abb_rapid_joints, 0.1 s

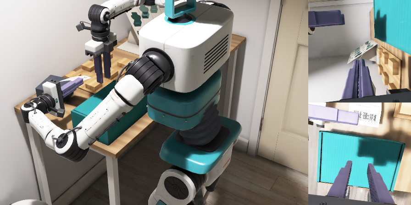R joints 95 7 -87 98 -85 93 -88, 373 40 199, 0 0 -100, -2 -100 0, 35. L joints 32 38 -42 76 -41 69 -2, 477 68 158, -1 -100 -2, -7 2 -100, 0. Torso joints 369. Base. Camera -589 1180 1106, 44 -69 -57, -84 -54 0
T_ROB_R: MoveAbsJ [94.6,7.3,-86.8,98.0,-84.9,92.9,-88.1], vmax, fine, tool0;
T_ROB_R: g_MoveTo 34.7;
T_ROB_L: MoveAbsJ [32.3,37.9,-41.5,76.4,-40.6,69.2,-1.7], vmax, fine, tool0;
T_ROB_L: g_MoveTo 0.1;
Set_torso [368.9];
Set_base [0.0,0.0,0.0];

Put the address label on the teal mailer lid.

T_ROB_L: MoveAbsJ [27.6,41.2,-40.6,83.4,-39.9,66.6,-2.1], vmax, fine, tool0;
T_ROB_L: g_MoveTo 0.4;
